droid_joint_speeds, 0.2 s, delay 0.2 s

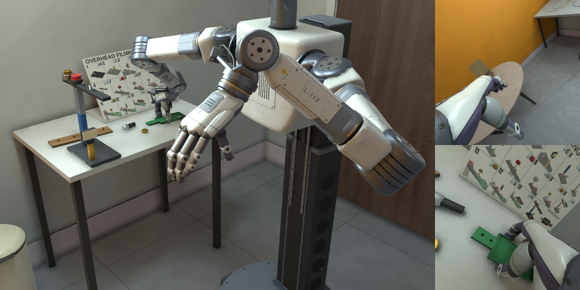R joints 73 55 140 84 146 43 88, 61 -776 14, 0 -1 -100, 4 -100 1, 63, tips 15 7 124, 24 85 125, 6 85 125, -10 40 65, -21 39 59. L joints 69 64 -33 112 70 -99 34, 520 348 433, 0 0 -100, -100 0 0, 96, tips 15 12 123, 21 -106 124, 4 -106 125, -13 -107 122, -28 -104 102. Torso joints 711. Base. Camera 896 992 841, -48 -76 -45, -84 54 0

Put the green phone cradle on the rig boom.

[0.18, -0.04, -0.22, 0.15, -0.07, 0.08, 0.05, 0.53, 0.000, 0.000, 0.000, -0.001, -0.008, 0.001, -0.005, -0.008, -0.001, 0.000, 0.000, -0.012, 0.002, 0.000, -0.012, -0.01, 0.01, 0.01, -0.01, 0.01, 0.01, -0.01, 0.00, 0.000, 0.000, 0.000, 0.000, 0.000, 0.000, 0.000, 0.000, 0.000, 0.000, 0.000, 0.000, 0.000, 0.000, 0.000, 0.000, 0.000, 0.000, 0.00]
